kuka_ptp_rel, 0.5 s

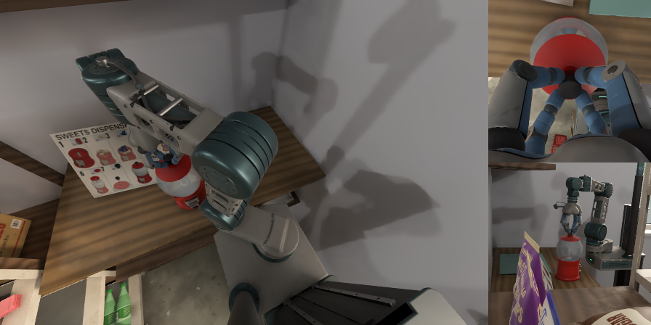R joints -46 9 -18 109 20 90 149, 376 239 288, -1 -1 -100, -67 -74 1, 26, tips 0 -22 157, 23 0 157, 0 23 157, -22 0 157. Torso joints 586. Base. Camera 5 135 706, 51 -22 -83, -39 -92 0

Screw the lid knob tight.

PTP_REL {A1 -0.04, A2 4.34, A3 -0.54, A4 0.34, A5 -13.53, A6 0.16, A7 9.23}
GRIP(42.0)
SET_thumb({thumb_x 0.0, thumb_y -19.3, thumb_z 4.5})
SET_index({index_x 26.2, index_y 0.0, index_z 8.5})
SET_middle({middle_x 0.0, middle_y 26.1, middle_z 8.5})
SET_ring({ring_x -27.2, ring_y 0.0, ring_z 8.5})
